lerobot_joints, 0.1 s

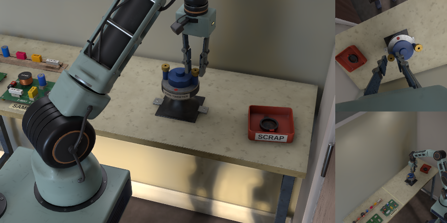R joints 38 43 37 88 -29 59 -166, 565 -123 160, 0 0 -100, 12 99 0, 31. Torso joints 376. Base. Camera -527 -402 944, 72 24 -64, 30 -95 -2
{"j1.pos": 37.7, "j2.pos": 42.6, "j3.pos": 36.9, "j4.pos": 88.5, "j5.pos": -28.5, "j6.pos": 58.5, "j7.pos": -166.3, "grip.pos": 22, "t1.pos": 375.8, "forward.pos": 0.0, "left.pos": 0.0, "turn_left.pos": 0.0}

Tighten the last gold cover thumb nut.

{"j1.pos": 37.4, "j2.pos": 42.6, "j3.pos": 36.3, "j4.pos": 88.3, "j5.pos": -27.8, "j6.pos": 58.6, "j7.pos": -164.1, "grip.pos": 11, "t1.pos": 375.8, "forward.pos": 0.0, "left.pos": 0.0, "turn_left.pos": 0.0}
